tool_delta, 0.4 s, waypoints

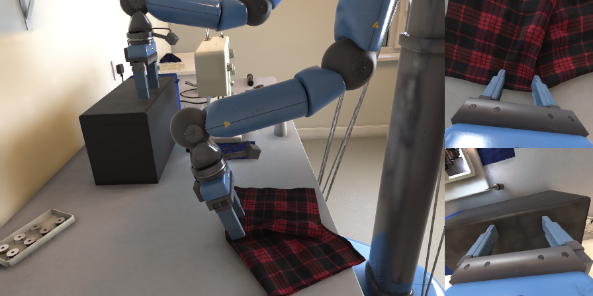R -218 230 921, 0 100 0, -8 0 -100, 94. L 2 431 573, 33 94 -2, -5 0 -100, 56. Camera 449, -3 42 91, 100 6 0

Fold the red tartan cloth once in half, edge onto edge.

R499500501500500500500 L451503486500497500500
